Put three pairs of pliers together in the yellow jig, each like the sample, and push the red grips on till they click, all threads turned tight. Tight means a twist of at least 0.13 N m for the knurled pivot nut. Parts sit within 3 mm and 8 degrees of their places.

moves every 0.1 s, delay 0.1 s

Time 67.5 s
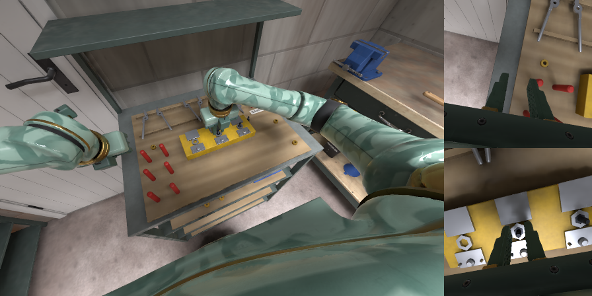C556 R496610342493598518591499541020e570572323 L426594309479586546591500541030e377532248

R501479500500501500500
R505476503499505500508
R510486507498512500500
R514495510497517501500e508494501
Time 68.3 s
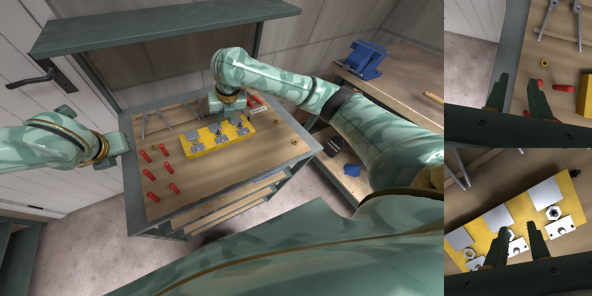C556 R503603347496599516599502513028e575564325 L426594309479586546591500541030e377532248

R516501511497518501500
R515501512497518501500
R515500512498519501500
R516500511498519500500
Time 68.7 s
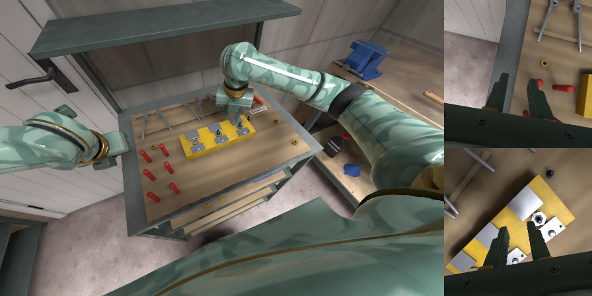C556 R510603352498599512599503486028e579562325 L426594309479586546591500541030e377532248

R516500511497518501500e507498498
R515502511497518501500
R515504511498519501500
R515505511498519501500
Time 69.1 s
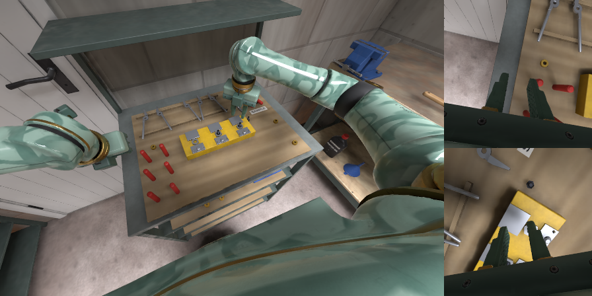C556 R517604357500600508591503459028e582560324 L426594310479586546591500541030e377532248

R515506512498518501500
R515507512497518501500
R515507511497519501500
R514506510498518501500
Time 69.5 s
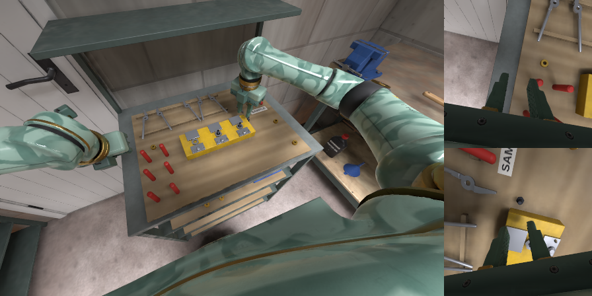C556 R523607362501600504577502436028e585560323 L426594310479586546591500541030e377532248

R513505509498515500500
R510506507499512500500
R507507505499508501500
R504506503500505500500
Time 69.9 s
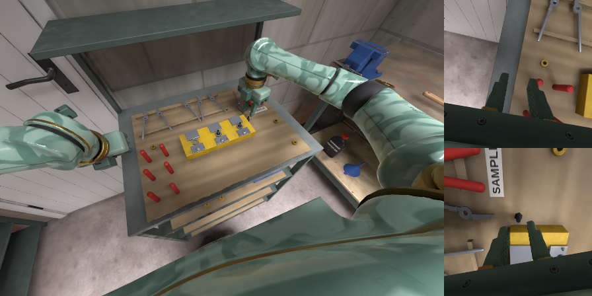C556 R528610366501600501560500420028e586559323 L426594310479586546591500541030e377532248

R502503501500502500500
hold
hold
hold
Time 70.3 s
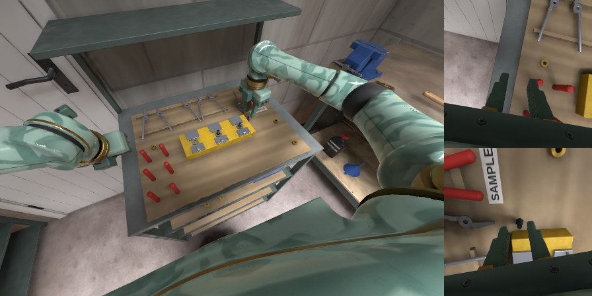C556 R529611367500600501556500417028e587560323 L426594310479586546591500541030e377532248

R500507499
R501514499
R501515499
R500512499
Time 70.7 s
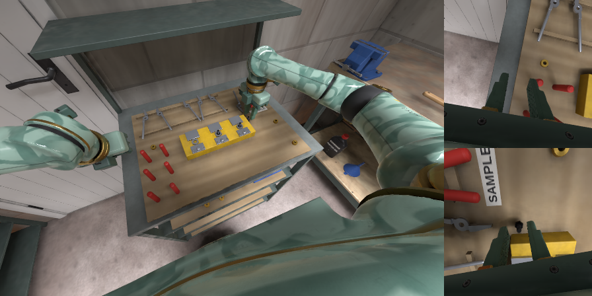C556 R530615366501600500557500418028e587562322 L426594310479586546591500541030e377532248

R500507499
hold
hold
R501499500500499500472
hold
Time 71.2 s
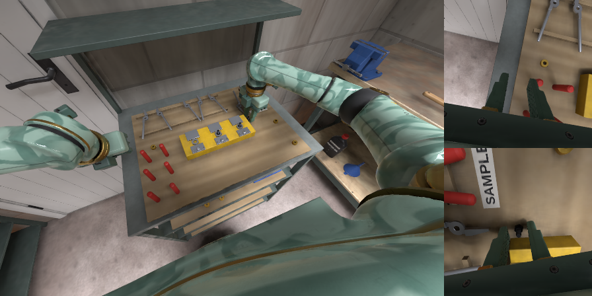C556 R529618366500600501557500418028e586563322 L426594310479586546591500541030e377532248

hold
hold
hold
hold
R499486499e501497501
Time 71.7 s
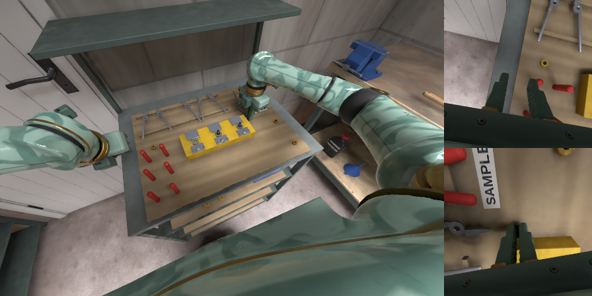C556 R530618366501600500557500418006e587563322 L426594310479586546591500541030e377532248

R497471497500499500500e501490503
R487465490500495500500
R476467483500490500500
R465477476500486499500
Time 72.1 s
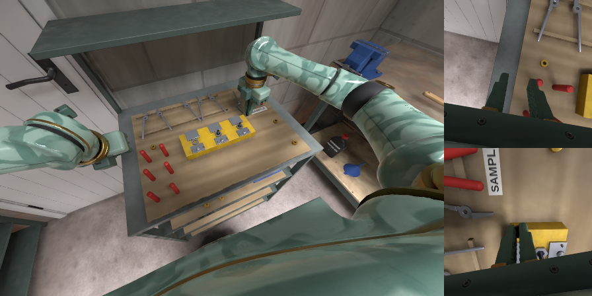C556 R526607364500600501561501421006e586560323 L426594310479586546591500541030e376532248

R458487472499483499500
R454492470499482500500
R454492470500482500500e468501508
R455493470500482500500e465502507
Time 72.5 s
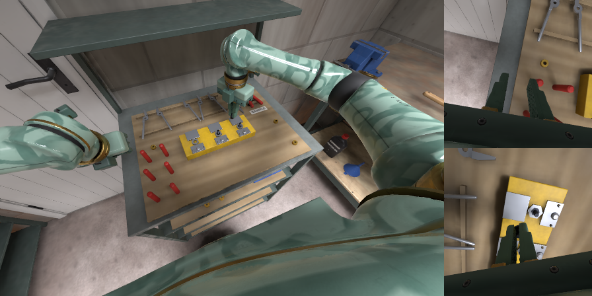C556 R508601353500600501579500438006e577556327 L426594309479586546591500541030e377532248

R455496469500481500500e463502505
R455502470500481500500e462505502
R455507471500482501500e461509499
R460510474499484501500e464511497
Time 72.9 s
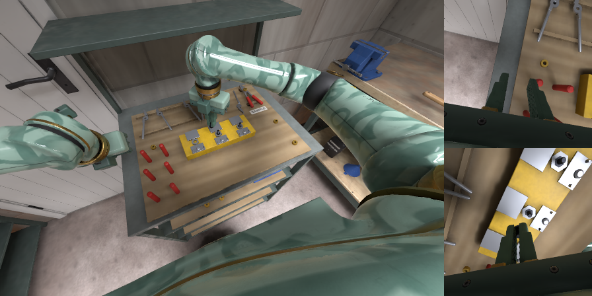C556 R489601340501600501592500462006e561557329 L426594310479586546591500541030e377532248

R467510478500487500500e469511495
R478512485500491500500
R488513492500495501500
R496509497
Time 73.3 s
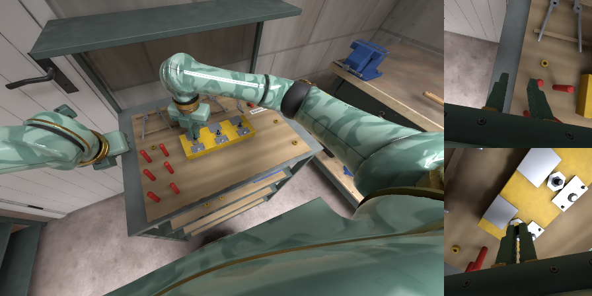C556 R477605332501600500598499478006e548562327 L426594310479586546591500541030e377532248

hold
hold
hold
R501502500500501500500
R501505501
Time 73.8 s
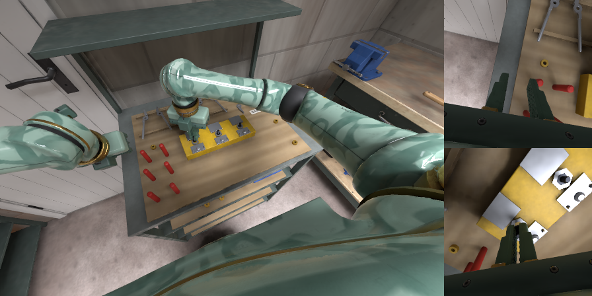C556 R476607332500600500598500479006e547564326 L426594309479586546591500541030e377532248

R501507501501501499500
R500506500
R500503500500500500500
hold
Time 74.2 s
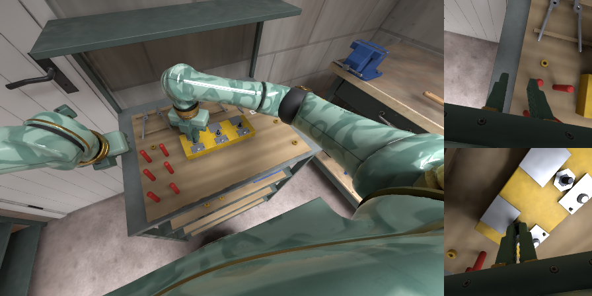C556 R476610332501600501597500477006e547565326 L426594309479586546591500541030e377532248

R501500500
hold
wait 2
R500500500500500500514
hold
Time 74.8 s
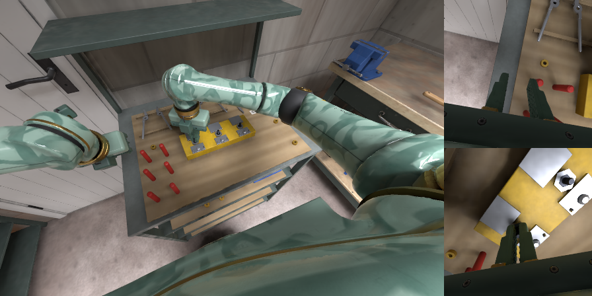C556 R476610332500600501597500478006e547566326 L426594309479586546591500541030e377532248

hold
R500499499
R501492500
R502480502501500500500
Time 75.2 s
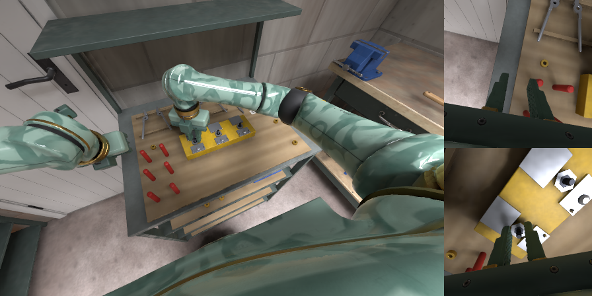C556 R476610332500600500597500478020e547566326 L426594309479586546591500541030e377532248

R508478513503498500500
R517489529505494500497
R525500542507492500500e520509499
R528506548509491500500
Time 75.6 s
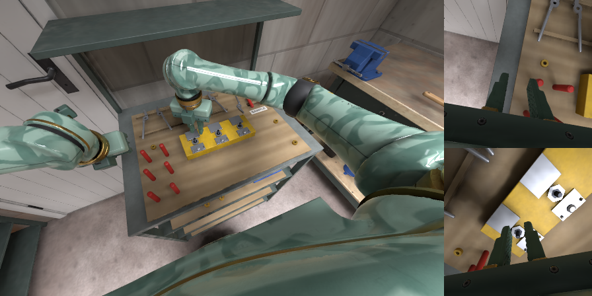C556 R480604338500600505598501481018e551561328 L426594310480586546591500541030e377532248

R528507548510491500500
R527507548510491500500
R527507548509492500500
R528507549509492500500
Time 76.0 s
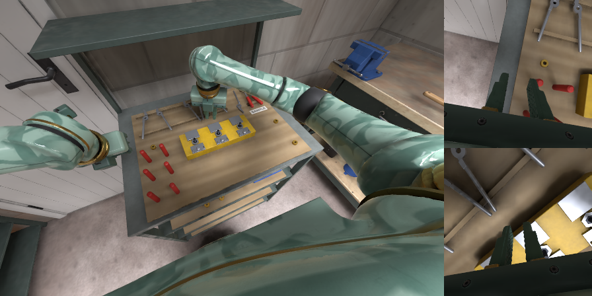C556 R491606358499599517600502495017e559566326 L426594309479586546591500541030e377532248

R528506549510491500500
R527506548510491500500
R527506548510491501500
R527507548510491501500
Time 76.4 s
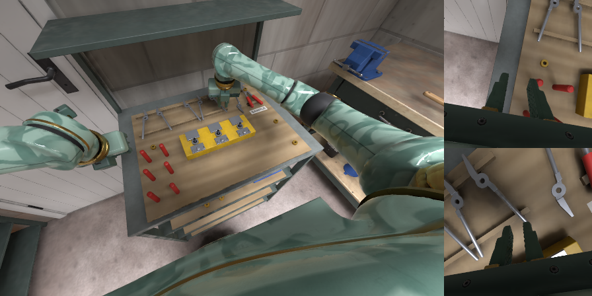C556 R503609379496596528600502507017e565569325 L426594309479586546591500541030e377532248

R526506546510492500500
R523504541509493500500
R518503532508494500500
R513502523506495501500
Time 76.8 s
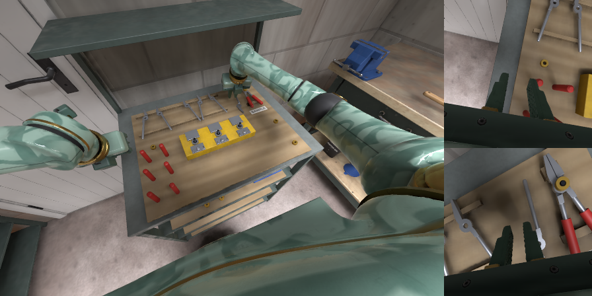C556 R513612398492592539598500519017e568569325 L426594309479586546591500541030e377532248

R508501514
R503500507502499500500
hold
hold
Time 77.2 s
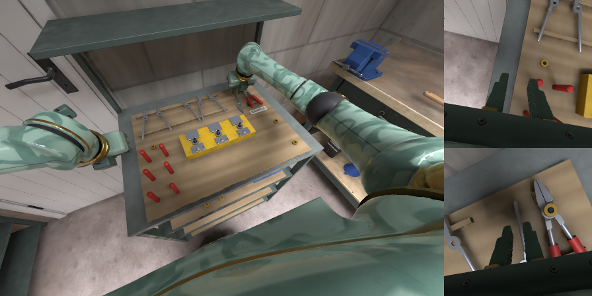C556 R517613405490590543597500524017e568568325 L426594309479586546591500541030e377532248

R500499499
R501503498
R503509496
R503513496
